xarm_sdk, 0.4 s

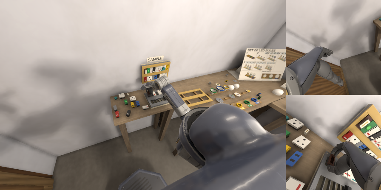R 528 -402 63, 10 -3 -99, 96 -27 11, 39, tips 15 19 124, 24 73 125, 6 73 125, -10 42 56, -22 42 51. L 390 322 314, 0 0 -100, -100 0 0, 96, tips 15 12 123, 21 -106 124, 4 -106 125, -13 -107 122, -28 -104 102. Base. Head -35 45. Camera 100 -46 586, 59 -40 -70, -57 -82 0
right.set_servo_cartesian([528.1, -402.1, 63.3, 173.8, 0.2, 74.3])
right.set_gripper_position(349)
right.move_thumb(15.1, 18.8, 124.4)
right.move_index(23.9, 73.2, 125.0)
right.move_middle(6.1, 73.1, 125.3)
right.move_ring(-10.0, 42.2, 56.0)
right.move_little(-22.0, 42.1, 50.8)
left.set_servo_cartesian([389.6, 321.5, 314.4, 179.8, -0.1, -90.0])
left.set_gripper_position(850)
left.move_thumb(15.1, 12.0, 123.1)
left.move_index(21.1, -105.7, 124.2)
left.move_middle(4.0, -106.2, 125.3)
left.move_ring(-12.5, -106.9, 121.5)
left.move_little(-28.1, -104.4, 102.2)
base.move(0.0, 0.0, 0.0)
head.move(-34.6, 44.6)

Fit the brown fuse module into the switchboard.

right.set_servo_cartesian([527.5, -403.4, 59.3, 167.7, -5.8, 74.7])
right.set_gripper_position(217)
right.move_thumb(15.9, 35.3, 121.5)
right.move_index(22.9, 65.8, 124.2)
right.move_middle(5.9, 65.0, 123.2)
right.move_ring(-10.5, 41.7, 56.6)
right.move_little(-21.7, 42.1, 50.6)
left.set_servo_cartesian([389.2, 321.6, 314.5, 179.9, 0.0, -90.0])
